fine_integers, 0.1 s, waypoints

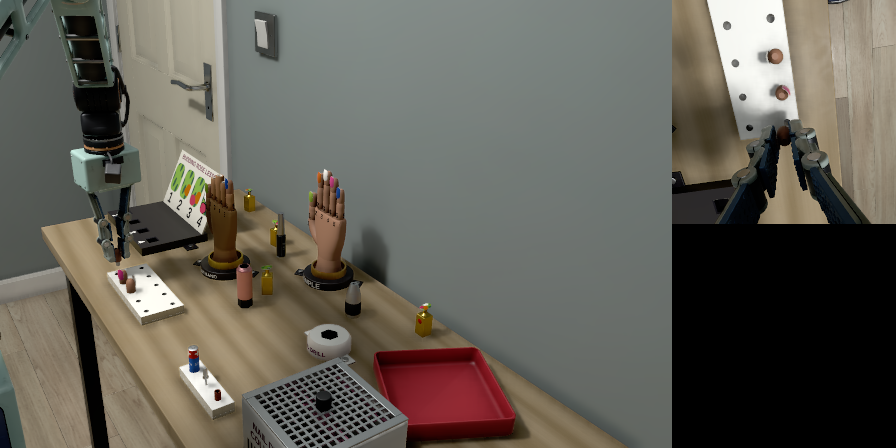R 339 457 67, 0 0 -100, -99 -12 0, 14. Base. Camera 65 -604 575, 53 75 -40, 82 -57 3
33922,45677,6737,-23476,20833,5,1367,0,0,0

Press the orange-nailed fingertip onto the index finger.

34528,45054,8491,-22489,21923,-17,39,30,10,-5
